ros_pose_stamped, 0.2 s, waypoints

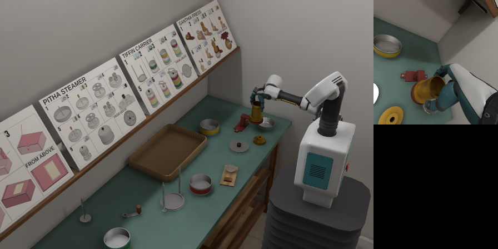R 449 -626 176, -1 0 -100, 80 -60 -1, 68, tips 16 5 125, 24 88 125, 6 88 125, -10 41 62, -22 40 56. Base. Camera -122 1372 1457, 38 -73 -57, -89 -46 0
pose: {position: {x: 0.4494, y: -0.6257, z: 0.1763}, orientation: {x: -0.894, y: -0.448, z: 0.006, w: 0.002}}
gripper: {position: 0.0679}
thumb: {thumb_x: 0.0158, thumb_y: 0.0053, thumb_z: 0.1246}
index: {index_x: 0.0237, index_y: 0.0884, index_z: 0.1253}
middle: {middle_x: 0.0060, middle_y: 0.0882, middle_z: 0.1254}
ring: {ring_x: -0.0099, ring_y: 0.0409, ring_z: 0.0617}
little: {little_x: -0.0216, little_y: 0.0398, little_z: 0.0557}
base: {forward: 0.0000, left: 0.0000, turn_left: 0.000}

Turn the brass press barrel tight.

pose: {position: {x: 0.4506, y: -0.6274, z: 0.1787}, orientation: {x: -0.728, y: -0.685, z: 0.000, w: 0.002}}
gripper: {position: 0.0680}
thumb: {thumb_x: 0.0156, thumb_y: 0.0056, thumb_z: 0.1246}
index: {index_x: 0.0236, index_y: 0.0888, index_z: 0.1253}
middle: {middle_x: 0.0061, middle_y: 0.0884, middle_z: 0.1254}
ring: {ring_x: -0.0099, ring_y: 0.0405, ring_z: 0.0651}
little: {little_x: -0.0215, little_y: 0.0397, little_z: 0.0588}
base: {forward: -0.0002, left: 0.0001, turn_left: 0.000}
